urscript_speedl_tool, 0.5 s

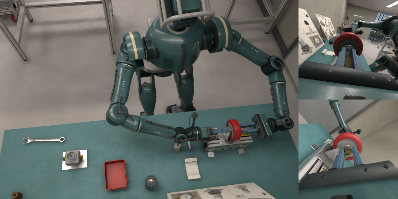R 365 1035 399, 99 -2 12, 2 -95 -32, 24. L 450 1038 407, -99 -3 -13, -13 2 99, 17. Base. Camera 1204, 2 88 47, 100 -2 0

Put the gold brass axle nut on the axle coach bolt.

speedl(in_tool([-0.001, -0.001, -0.002, 0.01, 0.00, -2.07]), a=5) # right
rq_move(200) # right
speedl(in_tool([0.000, 0.000, 0.000, 0.00, 0.00, 0.00]), a=5) # left
rq_move(215) # left
set_base([0.000, 0.000, 0.000])
